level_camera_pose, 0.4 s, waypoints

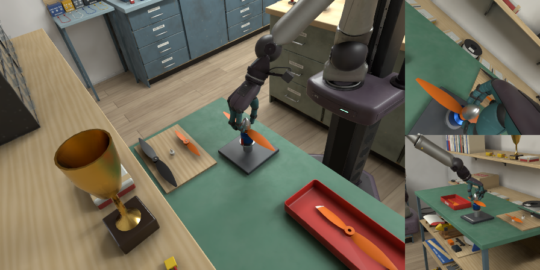R 50 579 672, 1 100 1, -82 2 -57, 31, tips 15 24 124, 24 70 126, 6 70 126, -10 40 65, -22 39 59. Camera 711, -10 67 74, 99 15 0
R513645418501600501418502443031t500500500i500500500m500500500r500500500l500500500

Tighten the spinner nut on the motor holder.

R512645417500600500477500403030t499500500i500499500
